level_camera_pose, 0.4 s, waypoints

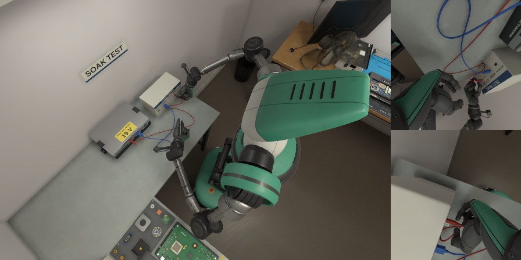R -81 1003 670, -74 51 -45, 38 86 35, 8, tips 12 30 105, 18 62 107, 7 44 65, -10 41 58, -22 41 51. L -54 918 457, 3 -14 99, -20 -97 -14, 23, tips 15 -28 125, 24 -66 125, 6 -66 126, -10 -40 66, -21 -39 60. Base. Camera 1059, 3 91 41, 100 -4 0
R480751417426551455538586535008t500500500i500500500m500500500r500500500l500500500 L486730364503486599480403486023t500500500i500500500m500500500r500500500l500500500 B500500500

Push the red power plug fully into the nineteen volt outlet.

R480751417426551455538586535010t505499501i500503501m500499509r500499506l501498507 Ll499500499
